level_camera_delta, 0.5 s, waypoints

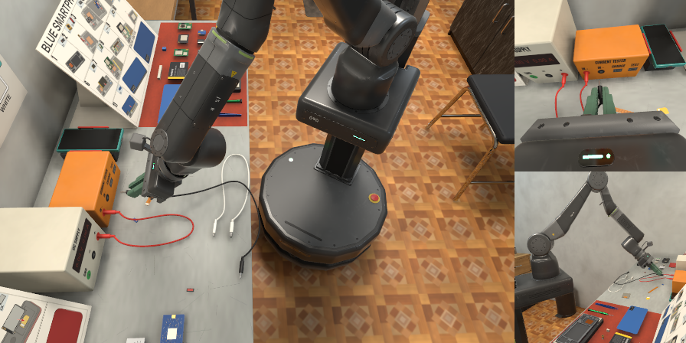R -260 667 388, -74 67 -3, -4 0 100, 8. Base. Camera 751, 2 83 55, 100 -2 0

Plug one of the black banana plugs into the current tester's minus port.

R484513503500501500492 B500500500
